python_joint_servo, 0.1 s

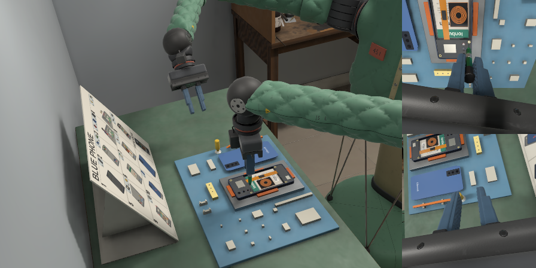R joints 108 59 -104 110 -58 48 -34, 766 -188 157, 19 68 -71, 96 -26 0, 24. L joints 105 34 -99 100 101 -87 -144, 787 80 122, 0 0 -100, 47 88 0, 12. Torso joints 539. Camera 1264 716 829, -39 -70 -60, -83 55 -10
right.servo_j([1.879, 1.031, -1.813, 1.928, -1.019, 0.837, -0.592])
right.gripper.move(0.024)
left.servo_j([1.825, 0.596, -1.720, 1.738, 1.768, -1.526, -2.513])
left.gripper.move(0.012)
torso.move(0.539)

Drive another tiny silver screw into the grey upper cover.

right.servo_j([1.877, 1.032, -1.814, 1.929, -1.021, 0.834, -0.594])
left.servo_j([1.844, 0.572, -1.737, 1.709, 1.787, -1.519, -2.322])
left.gripper.move(0.000)
torso.move(0.541)
